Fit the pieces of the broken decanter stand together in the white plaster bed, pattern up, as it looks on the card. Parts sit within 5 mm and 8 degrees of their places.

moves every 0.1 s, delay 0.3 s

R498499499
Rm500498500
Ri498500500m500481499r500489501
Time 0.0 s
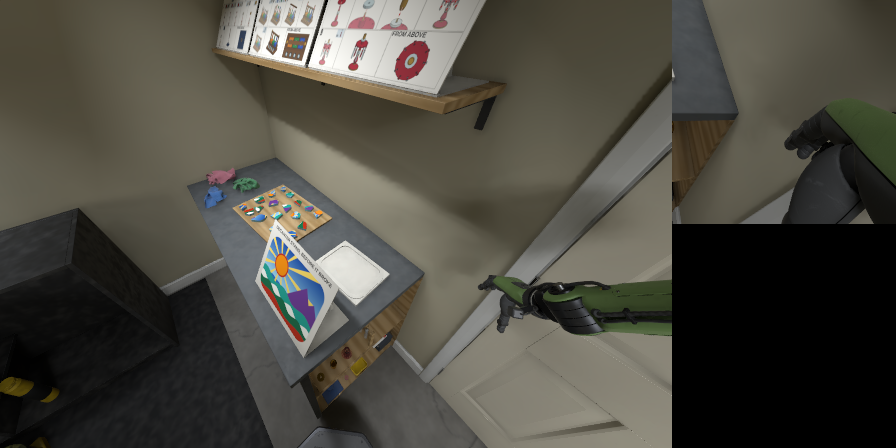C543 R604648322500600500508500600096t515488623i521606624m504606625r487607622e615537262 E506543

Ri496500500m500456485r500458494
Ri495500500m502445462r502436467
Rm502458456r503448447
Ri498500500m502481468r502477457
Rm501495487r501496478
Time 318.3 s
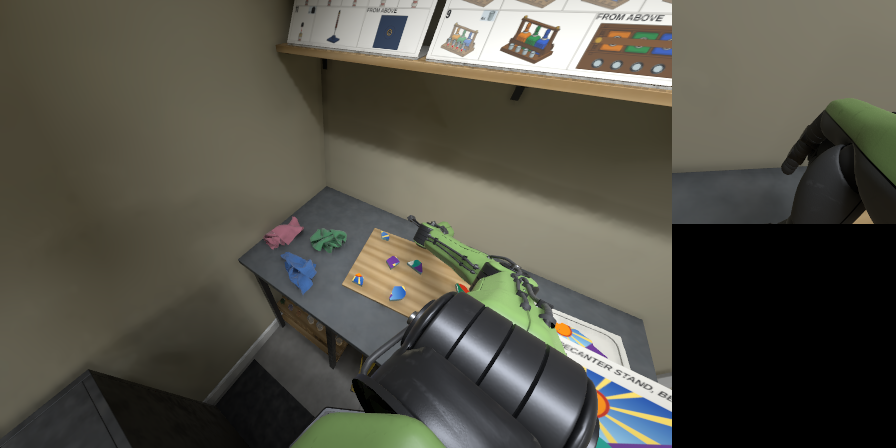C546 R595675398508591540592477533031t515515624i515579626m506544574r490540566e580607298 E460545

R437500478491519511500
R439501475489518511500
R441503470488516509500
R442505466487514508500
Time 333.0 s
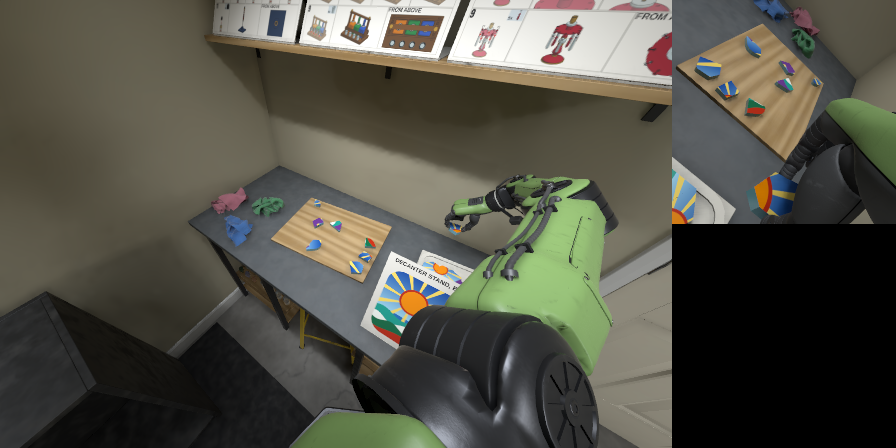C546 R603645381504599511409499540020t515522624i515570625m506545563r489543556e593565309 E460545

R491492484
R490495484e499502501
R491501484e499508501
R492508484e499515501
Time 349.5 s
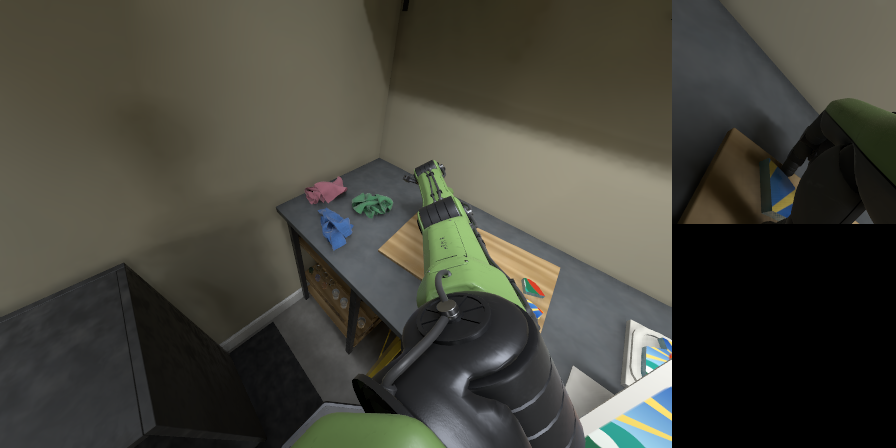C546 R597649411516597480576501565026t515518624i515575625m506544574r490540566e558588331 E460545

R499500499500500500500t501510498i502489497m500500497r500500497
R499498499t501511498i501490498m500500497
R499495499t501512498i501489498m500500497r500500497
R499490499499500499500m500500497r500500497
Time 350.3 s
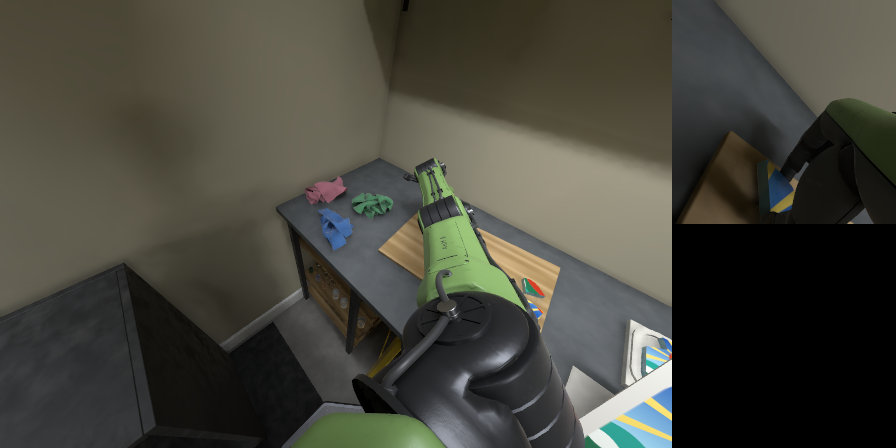C546 R597647411516597480576501565016t515524624i515568626m507544570r490540562e558588331 E460545

hold
Rt501512497m500500497r500501498
hold
hold
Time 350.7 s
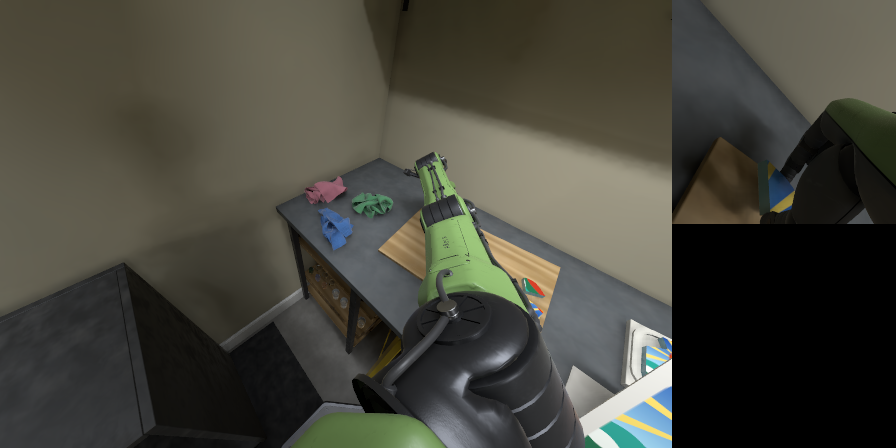C546 R597643411517596479576501565017t515524624i515568625m507544566r490540559e559587331 E460545

R498499498m500501499r500501499
hold
R501496502502498498500
R506492509506495495500
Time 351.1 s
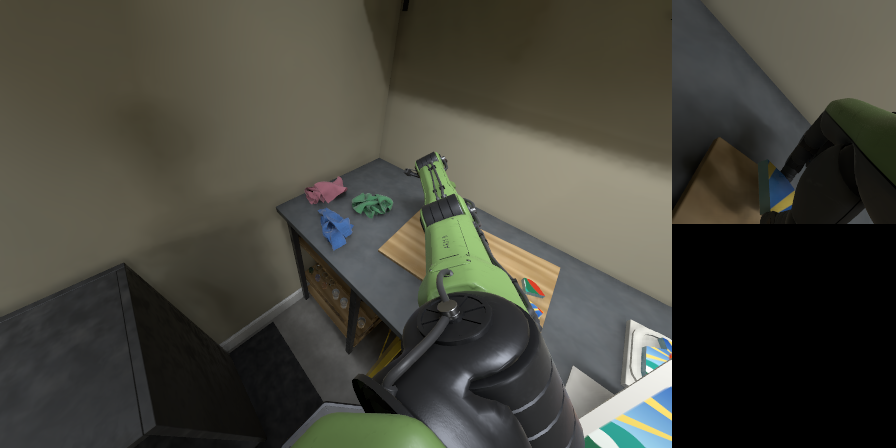C546 R597643411517596479576501565016t515525624i515568625m507544564r490541557e559587332 E460545

R511487516511492492500
R514483522514488490500
R515481524516485488500
R513481524517482487500
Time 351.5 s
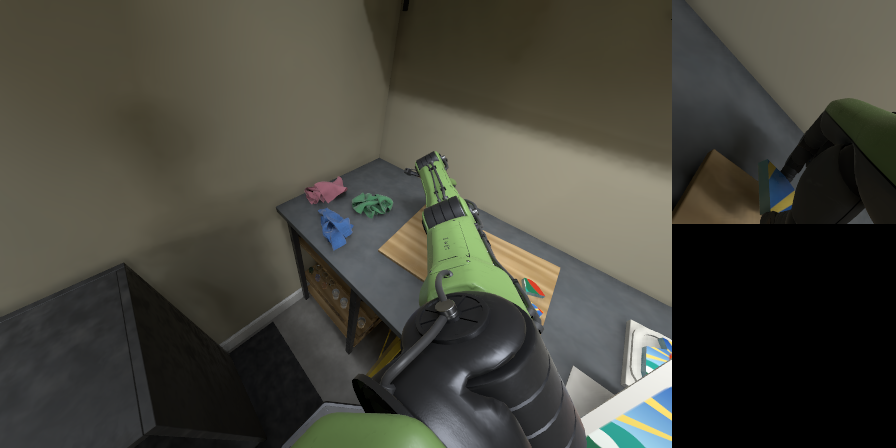C546 R599641414522596485573494568017t515525624i515568625m507545563r490542556e560588331 E460545

R509484521516479486500
R506488517514477487500
R503493512511476487500
R501496507508475488500
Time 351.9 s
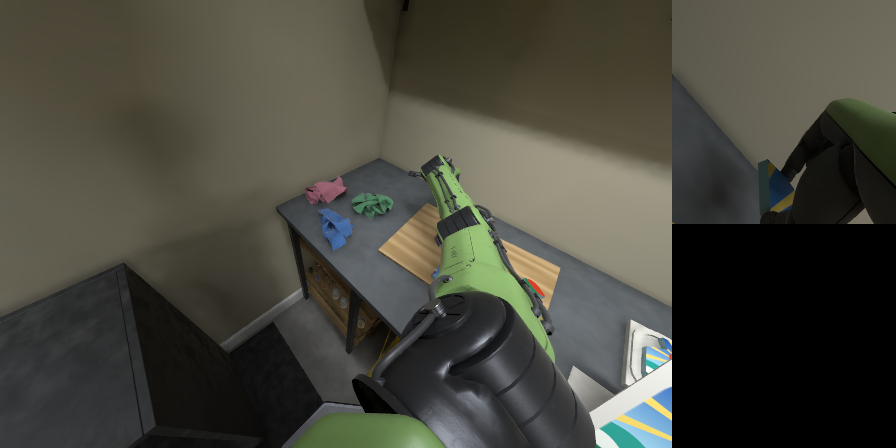C546 R605633425538592513553467578017t515525624i515568625m507545563r490542556e568590326 E460545

R497500502506474489500
R495502498503473491500
R493504493500473492500
R491505489497472493500
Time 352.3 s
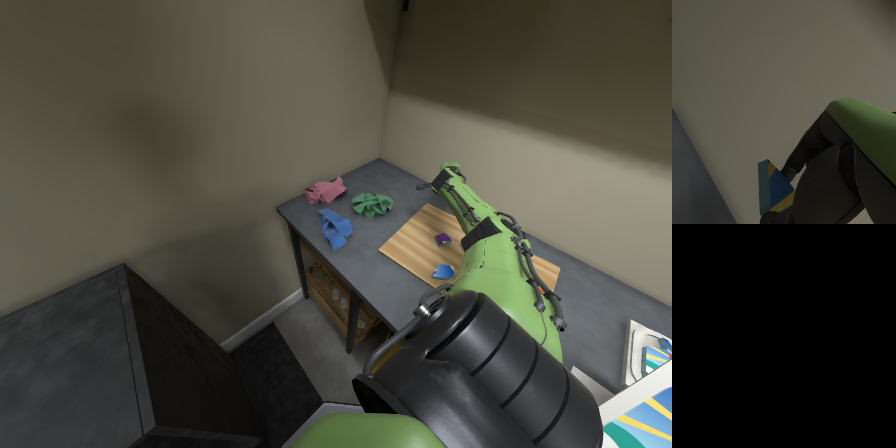C546 R606630431543581540517449584017t515525624i515568625m507545563r490542556e579591319 E460545

R489504485494472493500
R488502483492473494500
R486500481490474494500
R483498481487475494500
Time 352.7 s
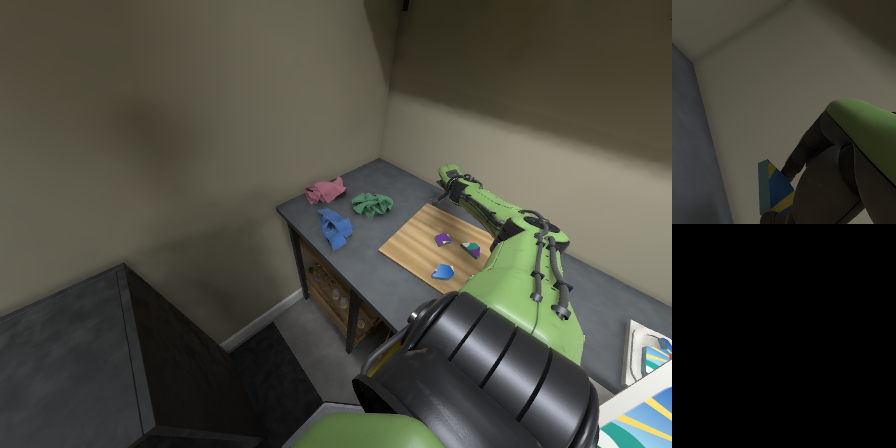C546 R604631429534577555478450584017t515525624i515568625m507545563r490542556e588585313 E460545

R481495482486476494500
R479494484487479495500
R481494487489484496500
R484494490491488497500
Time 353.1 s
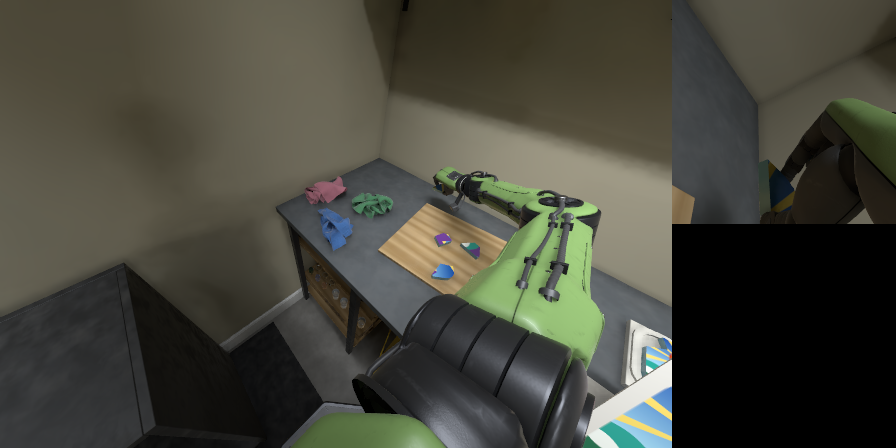C546 R597631423521582553444466576017t515525624i515568625m507545563r490542556e593572313 E460545

R488496493493492498500
R494498496
hold
hold
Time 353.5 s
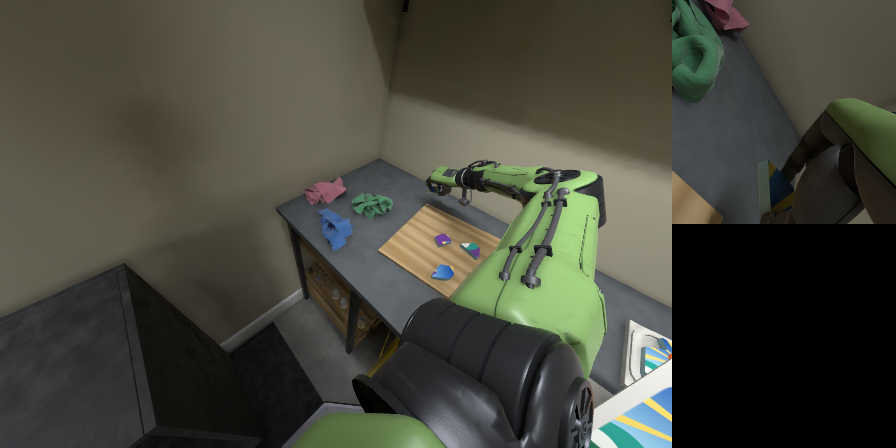C546 R591630418515588545427480565017t515525624i515568625m507545563r490542556e591562317 E460545

hold
Rt500511497r500501500
B499500500
B492500500
B479500500
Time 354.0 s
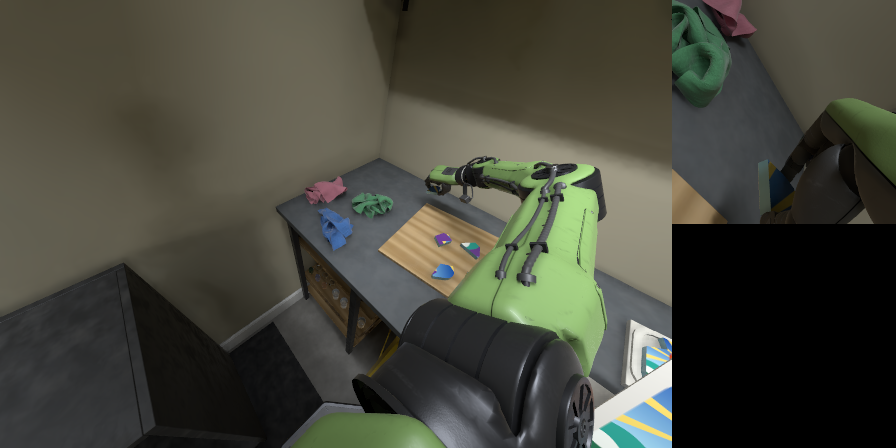C546 R590629418515589543426481564017t515525624i515568625m507545563r490542556e590560318 E460545

B464500501
B452500503
B442500503
B437500502
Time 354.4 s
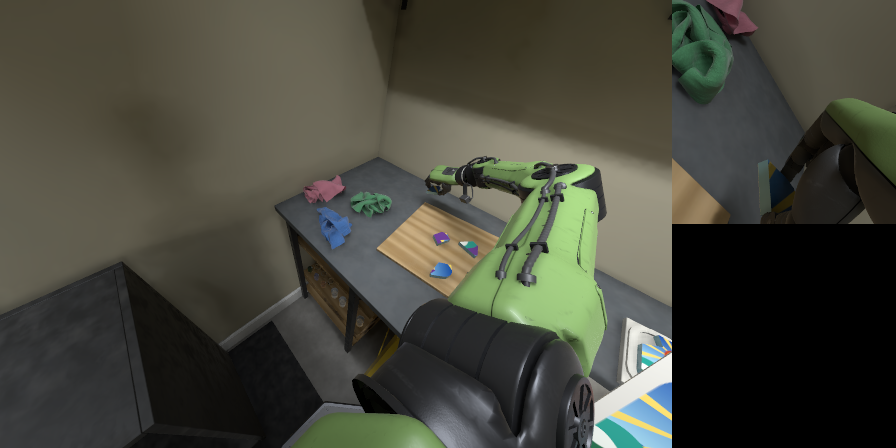C546 R591629417515589543426482565017t515524624i515568625m507545563r490543556e591560316 E460545

B437500501
B441500501
B449500500
B460500500
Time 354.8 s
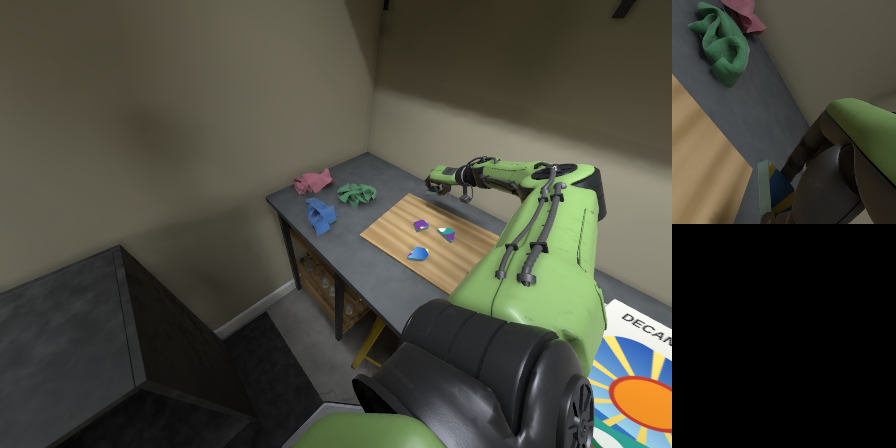C546 R590629418515589543426481565017t515524624i515568625m507545563r490543556e590561318 E460545

B474500499
B489500498
B498500489
B501500473
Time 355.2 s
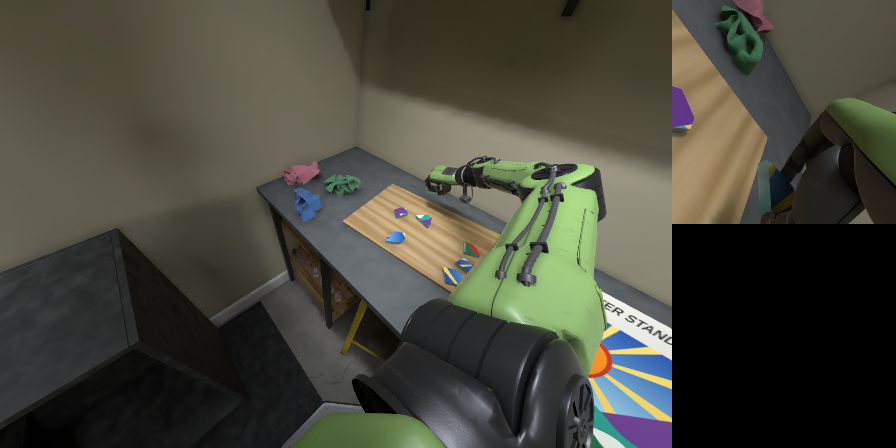C546 R590629418515589543426481564017t515524624i515568625m507545563r490543556e589561319 E460545

R499500497 B501500455
R504498493 B501500441
B500500432
R497485478 B499500427
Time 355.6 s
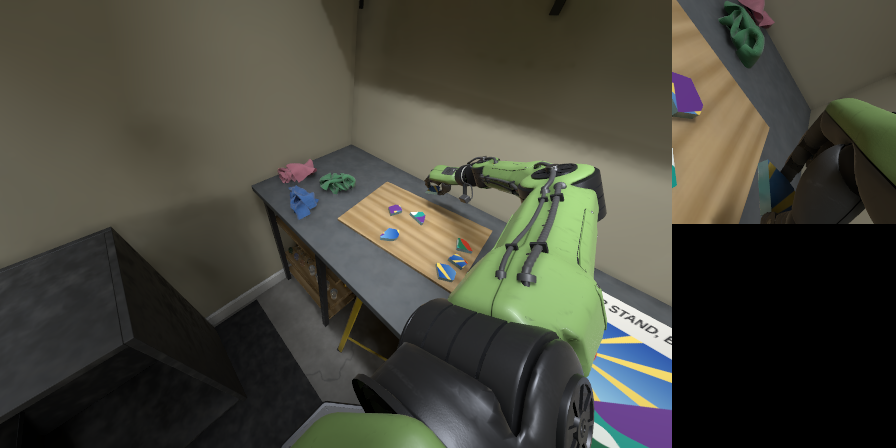C546 R590629417515589543426482565017t515524624i515568625m507545563r490543556e591560316 E460545

B499500429
B500500434
B501500444
B501500458
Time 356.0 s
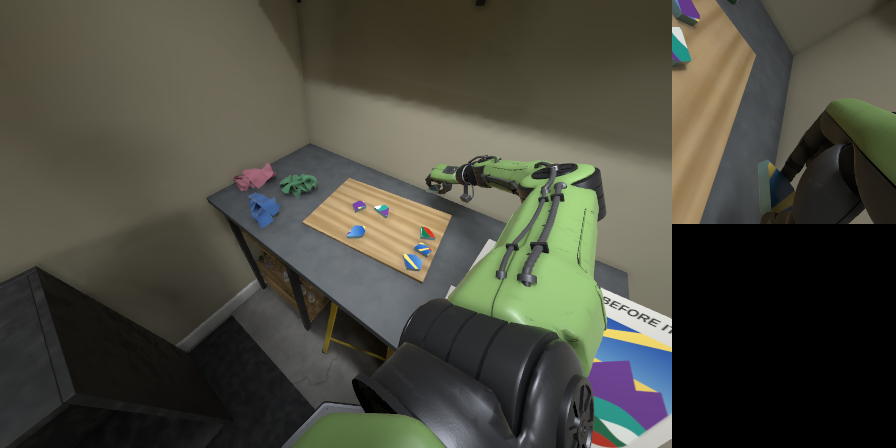C547 R590631416515589543426481565017t515524624i515568625m507545563r490543556e587560312 E460545

B500500475
R493492483
R491491483
hold
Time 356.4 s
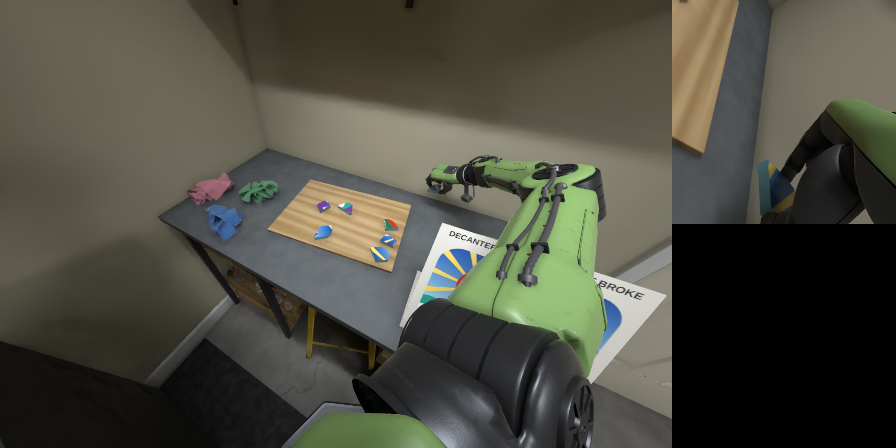C546 R591630416515589543426481564017t515524624i515568625m507545563r490543556e589560313 E460545

hold
hold
hold
hold
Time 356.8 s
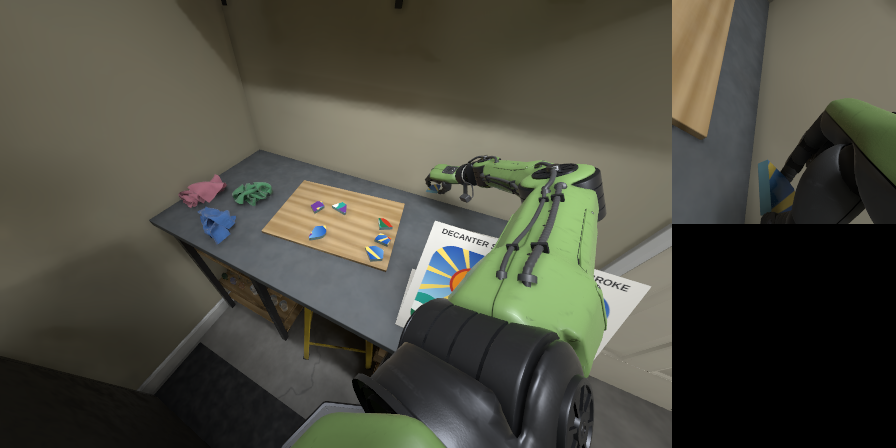C546 R590630417515589543426481564017t515524624i515568625m507545563r490543556e590560313 E460545

hold
hold
hold
R496489483e500497500
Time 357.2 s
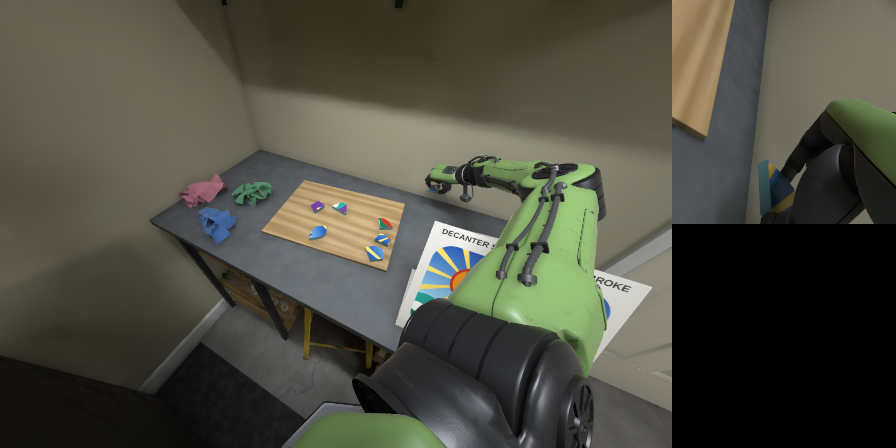C546 R590630417515589543426481564017t515524624i515568625m507545563r490543556e589560313 E460545

R496481483e500489500
R496472483e500481500
R496467483e500476500
R495465482e499475501
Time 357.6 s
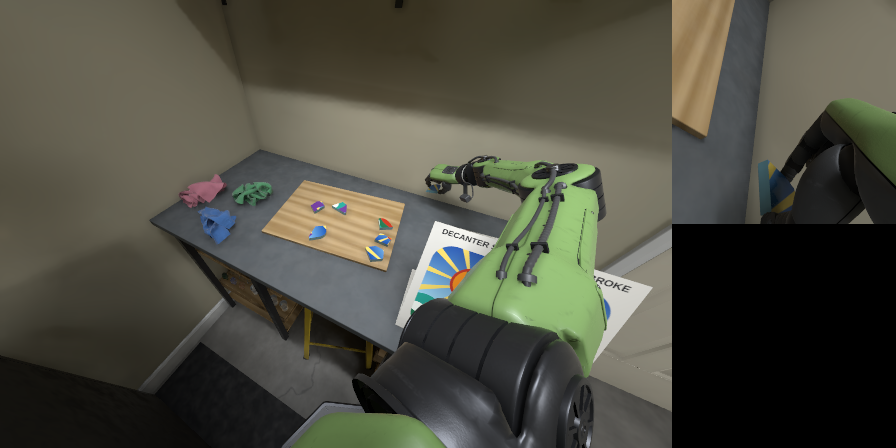C546 R590630417515589543426481564017t515524624i515568625m507545563r490543556e589560313 E460545

R495467482e500476500
R495473482e501479499
R496482482e501487499
R496489482
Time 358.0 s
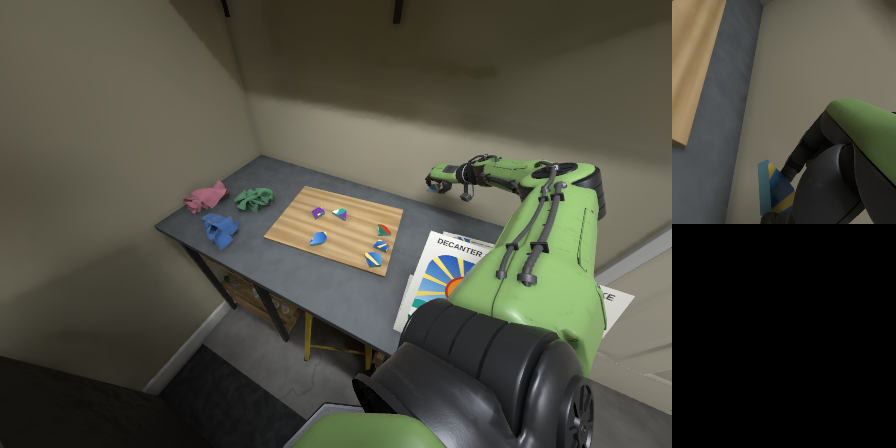C546 R590629417515589543426481564017t515524624i515568625m507545563r490543556e589560313 E460545

hold
hold
hold
R496493481
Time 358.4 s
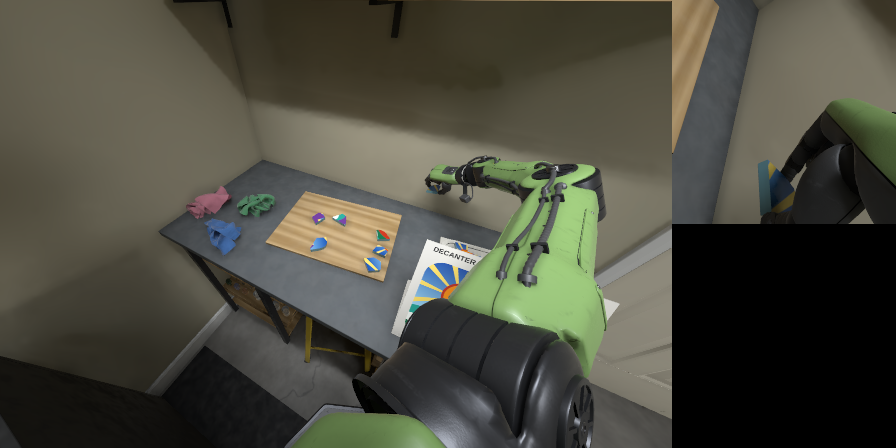C546 R590630416515589543426481564017t515524624i515568625m507545563r490543556e589560313 E460545

R498499475499498499500
R501508468496495498500
R505517459494492498500
R507521452493490498500
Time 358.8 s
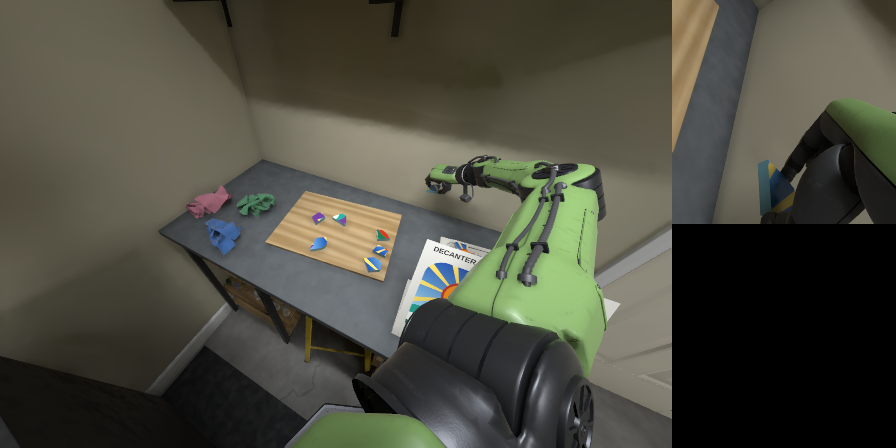C546 R590631416515589543426481564017t515524624i515568625m507545563r490543556e589560313 E460545

R508523446492489498500
R508522442491488497500
R508520440491487497500
R508518440492486498500
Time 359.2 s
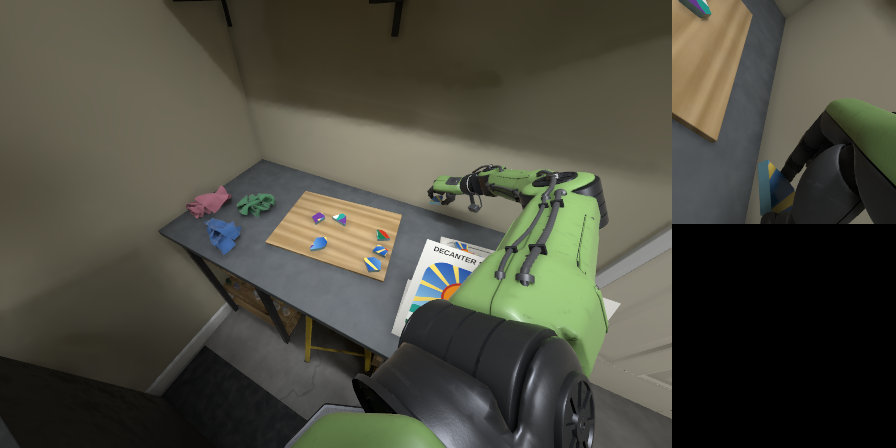C546 R593639407513592538419488557017t515524624i515568625m507545563r490543556e591563311 E460545

R508514444493488499500
R506510449493490500500
R502505457495493500500
R499501465496495500500
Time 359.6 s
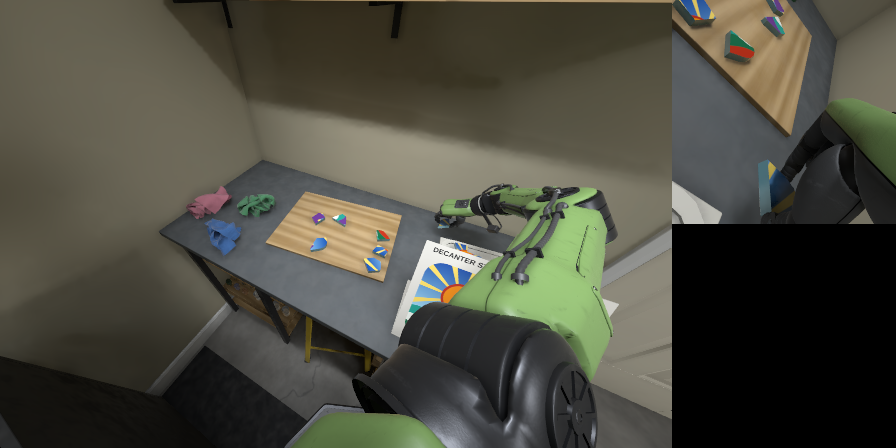C546 R600652389510595529410497542017t515524624i515568625m507545563r490543556e594568307 E460545

R496495475498497500500
hold
hold
hold
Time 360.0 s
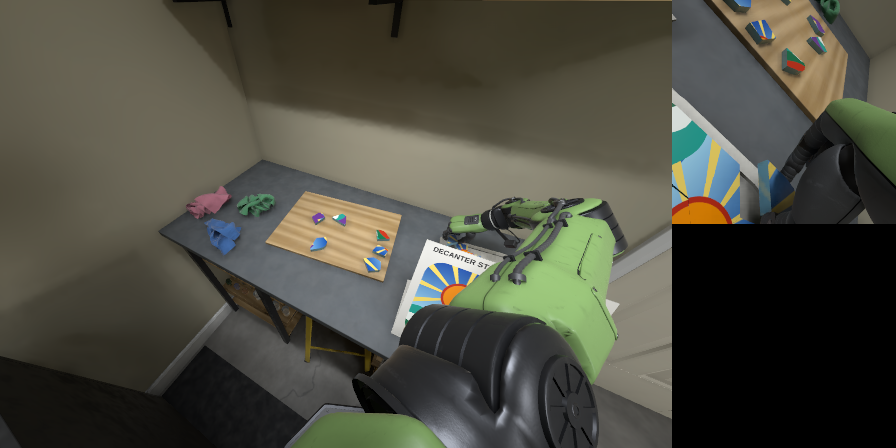C546 R604658377508597523405500532017t515524624i515568625m507545563r490543556e596570304 E460545

R491493487501502500500
R490496487501503500500
R491497486501502500500
R493496487501501500500
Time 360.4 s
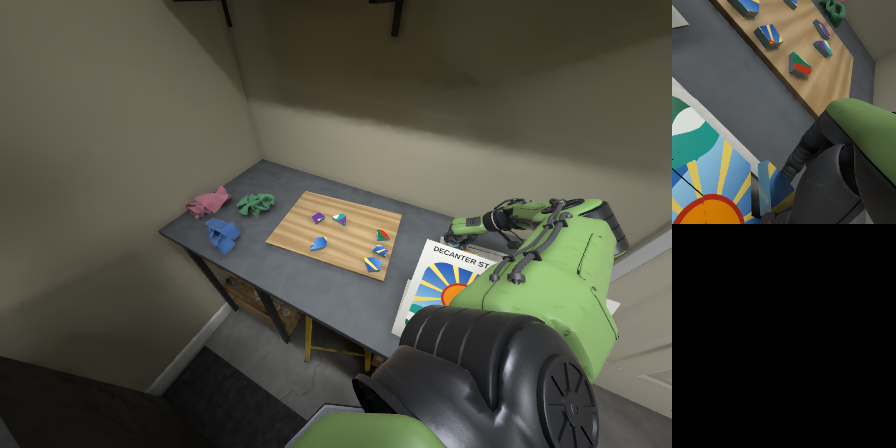C546 R604658375507597522405500531017t515524624i515568625m507545563r490543556e596570304 E460545

R495494487
R495492486
R495492485
R495491485
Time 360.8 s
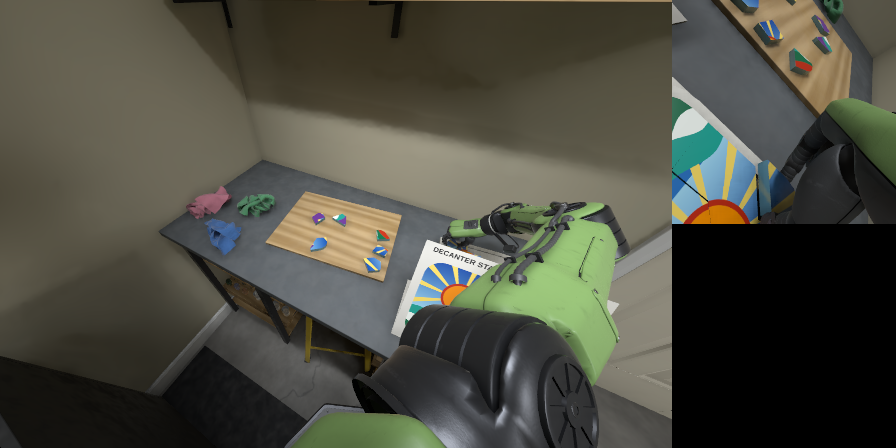C546 R604661375507597523406499533017t515524624i515568625m507545563r490543556e597571303 E460545

R495491486
hold
hold
R493492486501500500500
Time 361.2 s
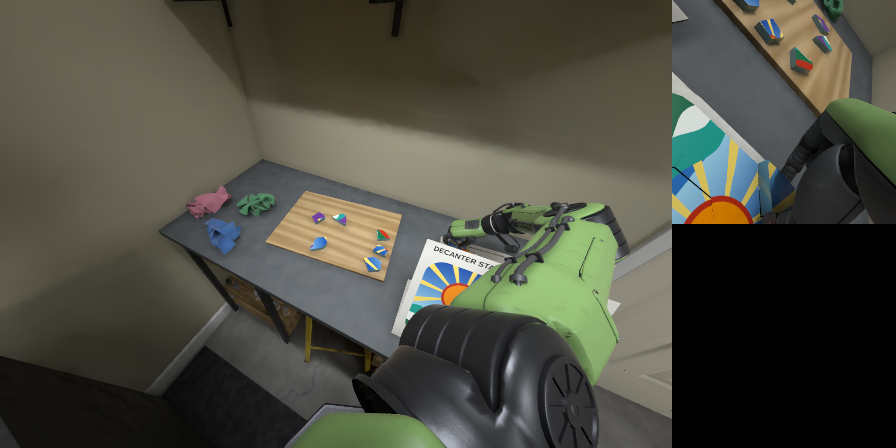C546 R604660375507597523406499533017t514525624i515568625m507545563r490543556e597571303 E460545

R494493486502501500500
hold
hold
hold
R494493486501500501500
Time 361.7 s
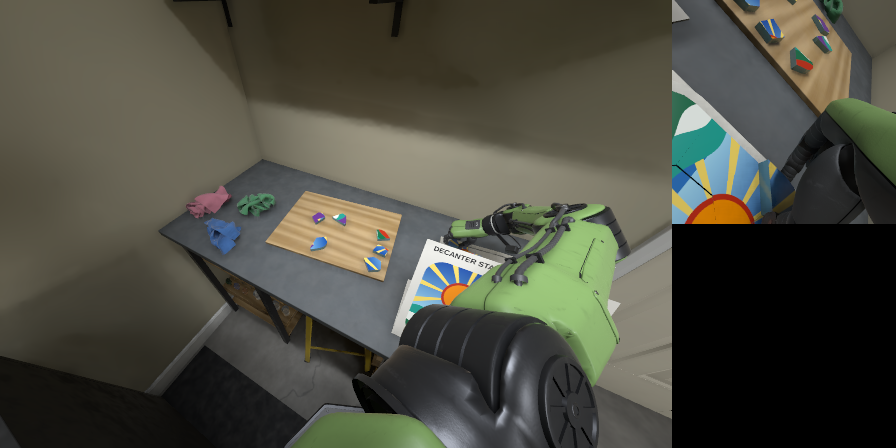C546 R605661375507597523406499534017t514525624i515568625m507545563r490543556e597572302 E460545

R494493486502499501500
R494494486
R494494487501500501500
hold
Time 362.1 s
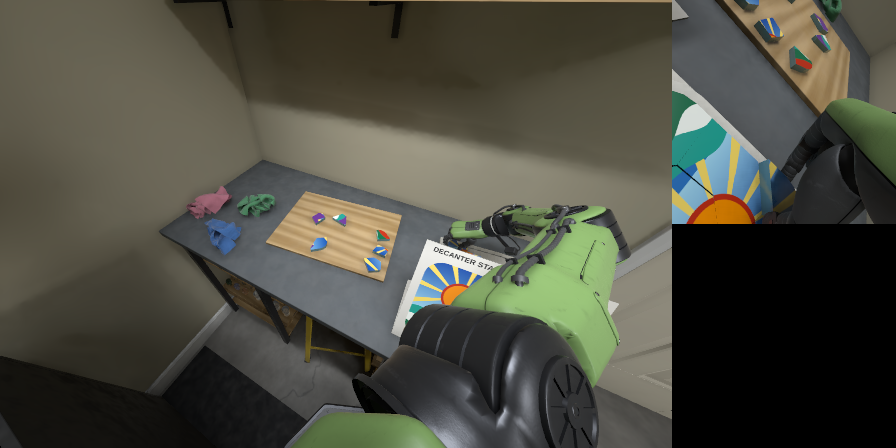C546 R605661375507597524406499534016t514525623i514569625m507545563r490543556e598572302 E460545

hold
R494492488500500500500
hold
hold
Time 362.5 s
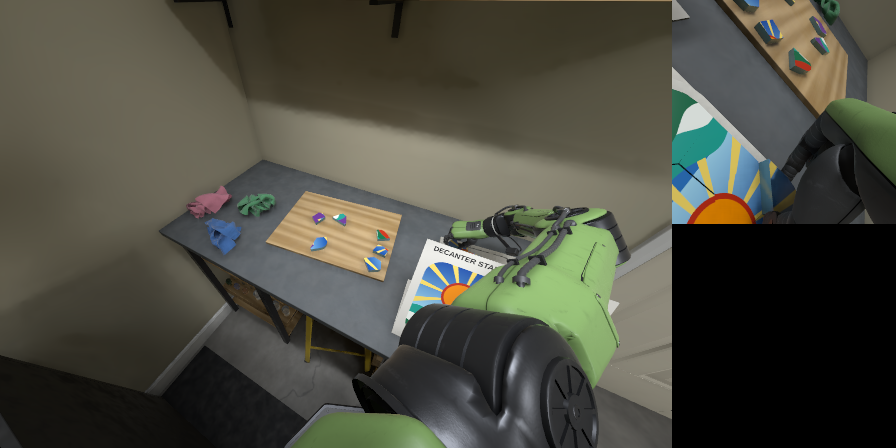C546 R605661375506597525406497533016t514526623i514569625m507545563r490543556e598573302 E460545

hold
R494492488
hold
hold
R493492487500500500500
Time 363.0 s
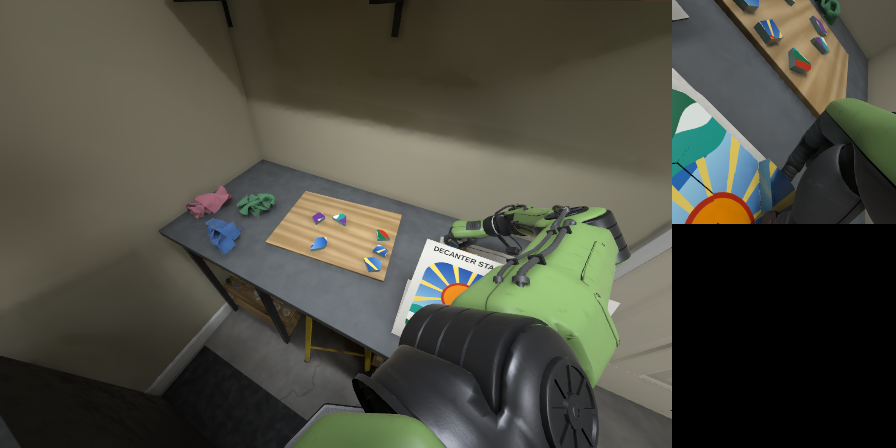C546 R605661375506597525406498533016t515526623i514569625m507545563r490543556e598572302 E460545

Rt501509499
Rt501504499i501494499
Rt501500500i500501500
Rt500498500i500502500
Rt500497500i500503500
Rt500495500i500503500
